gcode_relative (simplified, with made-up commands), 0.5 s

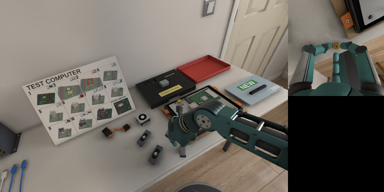R 163 214 32, 0 0 -100, -21 -98 0, 27, tips 0 -22 153, 19 11 152, -19 11 153. Base. Camera -114 183 559, 65 36 -67, 37 -92 -13

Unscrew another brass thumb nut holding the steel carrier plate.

G91 G1 X44.1 Y-20.4 Z42.4 A0.1 B0.0 C-9.4 S7.7
M100 (thumb) 0.0 10.0 -0.5
M100 (index) -7.8 -3.9 -0.7
M100 (middle) 7.4 -3.7 -0.3
